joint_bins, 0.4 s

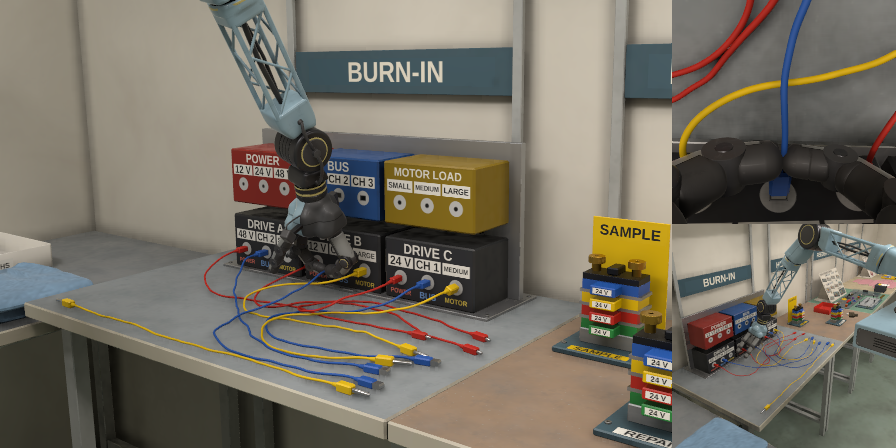R joints 7 72 10 78 4 14 -111, 898 36 892, 29 15 -95, -23 97 9, 0, tips 0 -13 157, 30 112 167, 0 8 159, -30 113 166. Torso joints 772. Camera -127 -1266 1330, 62 76 -20, 77 -63 -3

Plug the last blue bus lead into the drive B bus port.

126 130 127 120 128 133 129 0 128 128 128 128 120 133 128 128 128 128 120 133 128
